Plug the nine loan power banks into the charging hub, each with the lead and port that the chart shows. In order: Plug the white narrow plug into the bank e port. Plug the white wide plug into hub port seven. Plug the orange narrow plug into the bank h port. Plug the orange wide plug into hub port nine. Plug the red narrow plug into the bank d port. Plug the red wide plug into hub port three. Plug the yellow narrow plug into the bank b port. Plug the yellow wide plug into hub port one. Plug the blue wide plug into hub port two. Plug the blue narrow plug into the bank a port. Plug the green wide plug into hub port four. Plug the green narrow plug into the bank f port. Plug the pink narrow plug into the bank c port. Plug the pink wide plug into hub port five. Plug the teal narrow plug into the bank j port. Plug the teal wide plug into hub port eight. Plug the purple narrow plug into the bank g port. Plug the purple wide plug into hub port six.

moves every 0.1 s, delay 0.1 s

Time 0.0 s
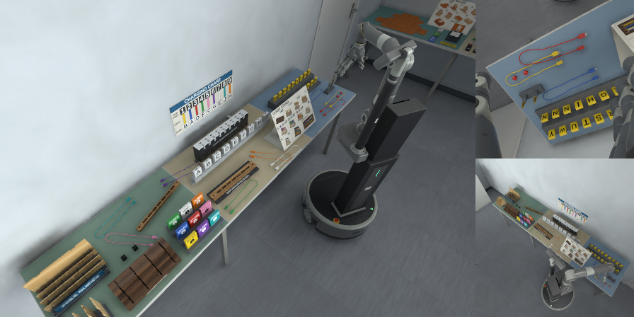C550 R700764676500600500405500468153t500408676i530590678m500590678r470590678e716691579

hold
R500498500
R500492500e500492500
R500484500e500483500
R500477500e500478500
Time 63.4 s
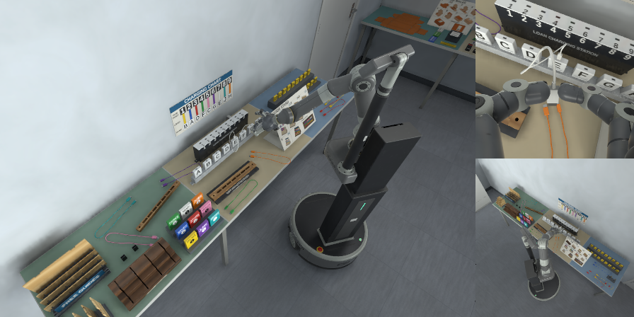C550 R526789559433564538540489591008t500482658i530603672m500514661r470602673e639675512

R472497518528508499500i500496502m500479487r500497502e458528474
R472499520528510497500t500514491i500496502m500478486r500497502e455534480
R470500521526512496500e453541478
R467499521523513496500
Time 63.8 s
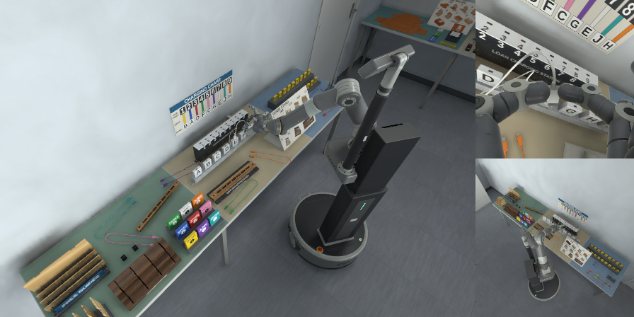C550 R515787568440543567549453574008t500482658i530598675m500514661r470598675e622686501

R464497525516510497500
R459496532508505498500i500498501r500499500
R458501538500501502500
R459512537492498507500
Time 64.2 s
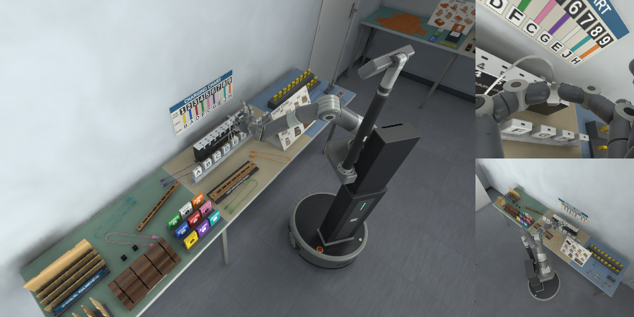C550 R500785580453528584555435553008t500482658i530596675m500514661r470596676e605703499

R462518534487498512500r500499500
R466519533484500518500
R474520533483502521500
R486521534484502520500
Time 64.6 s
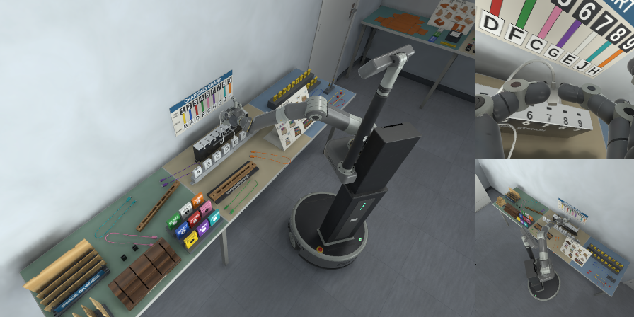C550 R484791596449534579565455561008t500482658i530595676m500514661r470595676e596714511

R498518532486500516500
R508514525490498510500
R514513520492496505500
R516516519493496502500t500513492m500481488r500499500
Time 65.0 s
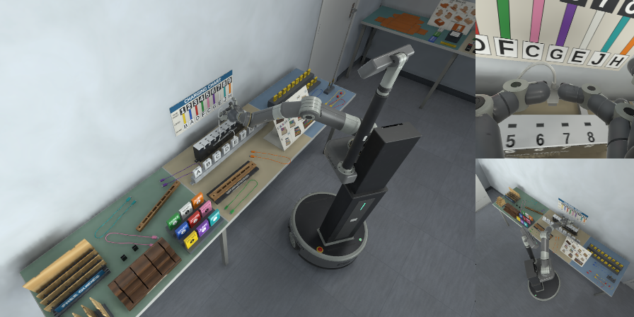C550 R482798610443536574574483566008t500482658i530595676m500514661r470595676e593719518

R516520518495497501500t500511493i500499501m500484490
R512524514497497501500m500485491r500499501
R507519508t500507496i500498501m500490495r500499501
R503510503t500508495i500499500m500489494
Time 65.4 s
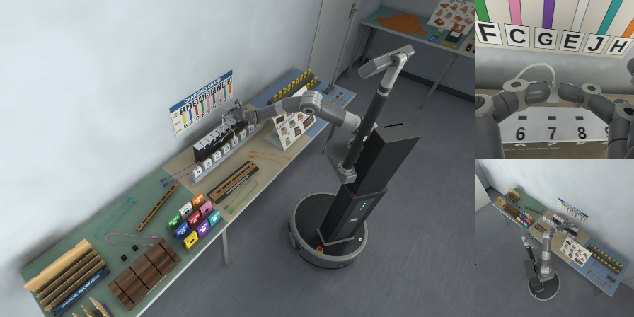C550 R488807617438540568571490570008t500482658i530594677m500514661r470594676e595717528

Rt500507496m500490495r500500499
Ri500501499r500501499
hold
R501500501
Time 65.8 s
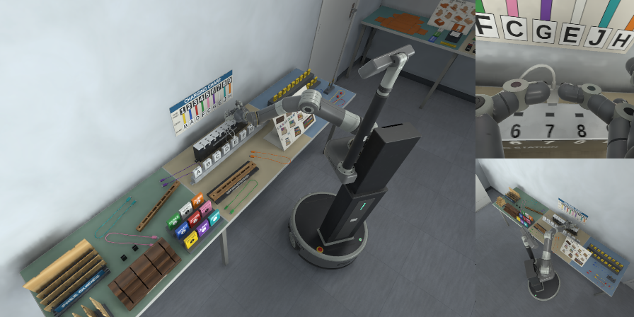C550 R489809618438540568570490570008t500482658i530593677m500514661r470593676e595718530

hold
hold
R500499500i500507497r500506497
Ri500513493r500513493
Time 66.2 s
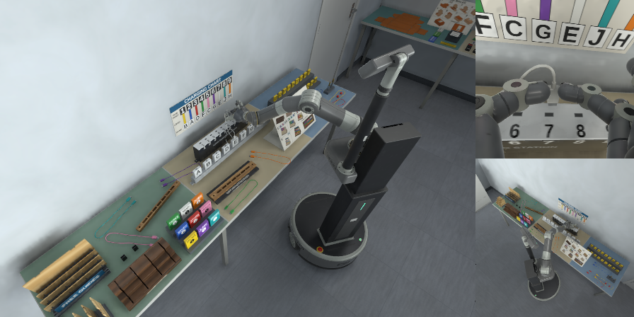C550 R489810618438540567570490570008t500482658i530594676m500514661r470594676e595718530

Ri500513493r500513493
Ri500513493r500513493
Ri500512492r500512492
Ri500512492r500512492
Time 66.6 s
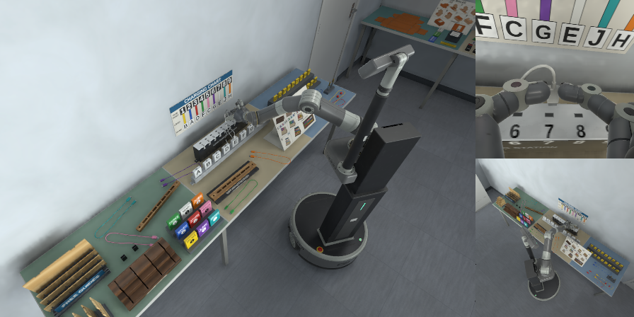C550 R489809618438540568570490570008t500482658i530610668m500514661r470609668e595718530

Ri500512491r500511492
hold
hold
R501507500498500501500
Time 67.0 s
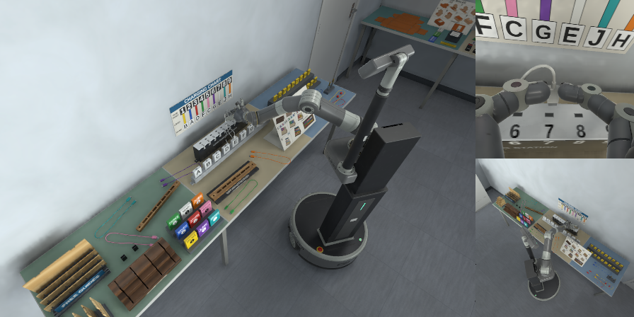C550 R489809618438540568570490570008t500482658i530622659m500514661r470621660e595718530

R501514500496501502500
R502518502496501503500e497509507
R501516501497501503500
R501511500498500502500
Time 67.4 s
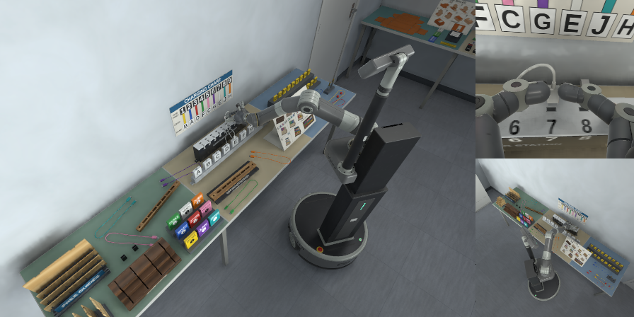C550 R489816618437541566571496570008t500482658i530623658m500514661r470621659e594720532

R501506500
R501504500
R500503500
R500503500
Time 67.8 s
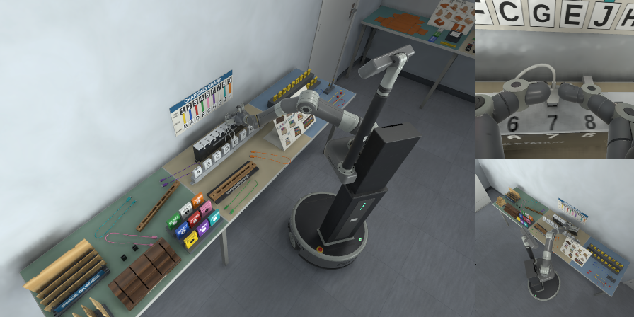C550 R489818618437541566571498570008t500483658i530623658m500514661r470621659e594722534

R501503500
R501504500
hold
hold
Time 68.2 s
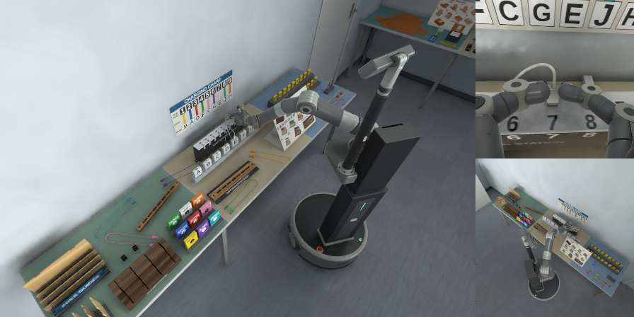C550 R489819618437541566571498570008t500482658i530623658m500514661r470621659e593722534

hold
R501502501495500494500t500503499m500494497r500502499
R502502501490500488500t500506497i500495504m500489494r500497503
R503502501490501488500t500510495i500492506m500484491r500492506
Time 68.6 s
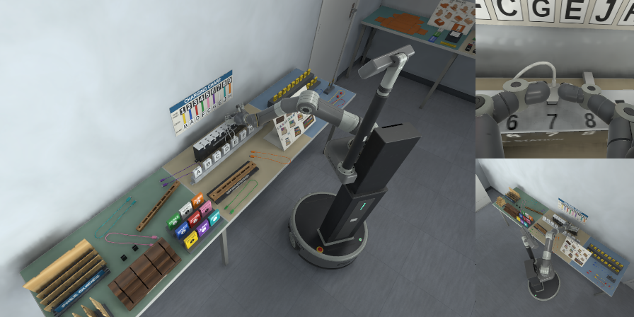C550 R490819619439548564571497570008t500482658i530623658m500514661r470623658e593722534

R501500500493500491500t500513492m500480487r500492506
R501501502495499493500t500515491i500492506m500478486r500492506
R501499501495500493500i500492505m500478485r500492505
R499497498493500491500t500514492i500492505m500479487r500492505
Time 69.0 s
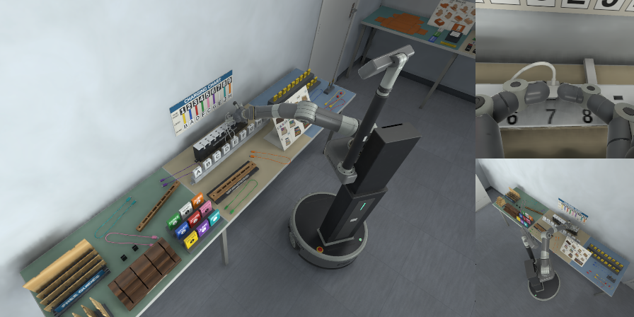C550 R490820619446562557570496571008t500482659i530614665m500513661r470614666e590727521

R499497498491500488500t500516491i500492505m500477485r500492505
R500499500489500486500t500515492i500492505m500479487r500492505
R501500501489500485500t500516490i500492505m500477485r500492505
R501502500493500490500i500492504r500491504
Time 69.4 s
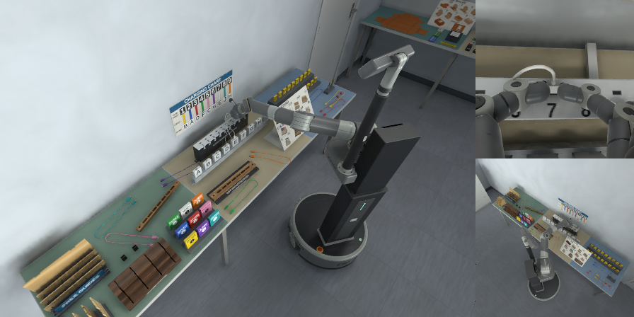C550 R490819618459578547569494572008t500482659i530604671m500513661r470604672e586739516

R502506499498500495500i500492504r500494503
R502508499i500494503r500495502
R501509500501500499500
R501511501
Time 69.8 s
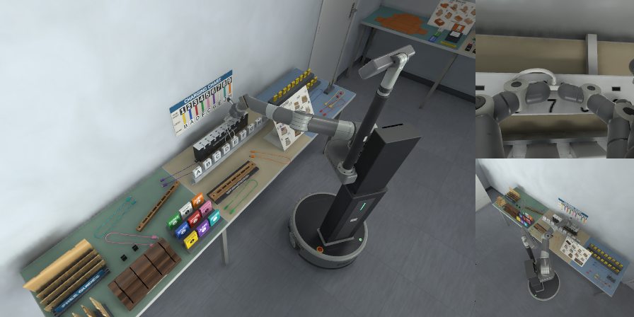C550 R490819618464582544569491572008t500482659i530596676m500514661r470596676e585742521

R501512501500500498500
R501513502
R501513502
hold
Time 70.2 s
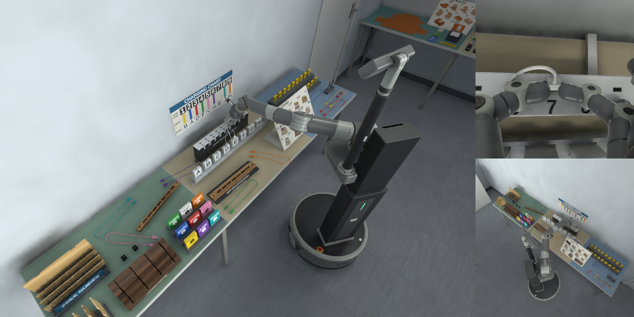C550 R490821618466582545569489572008t500483659i530595676m500514661r470595676e585744521

R502510501
hold
hold
R501507502500501500500
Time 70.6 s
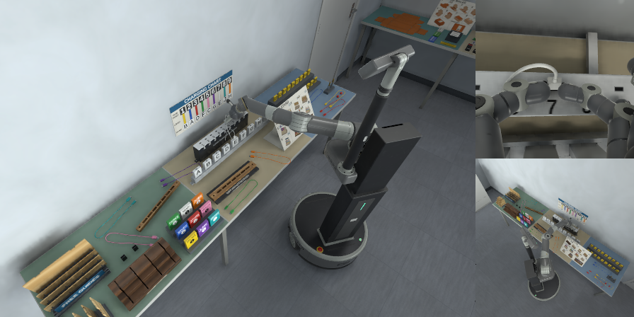C550 R490822617466583545568489572008t500483659i530595676m500514661r470595676e584744521

hold
R501504502
R501501501
R501499501
